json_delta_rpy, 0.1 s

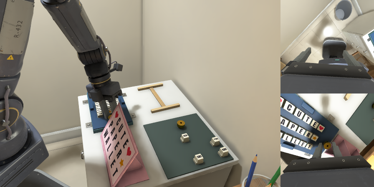R 320 -341 767, -8 -27 -96, -7 -96 27, 33. L 368 168 958, 0 0 -100, 0 -100 0, 110. Base. Camera -94 -667 1226, 72 37 -58, 46 -89 -1

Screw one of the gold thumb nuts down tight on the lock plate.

{"right": {"grip": 0.20}}
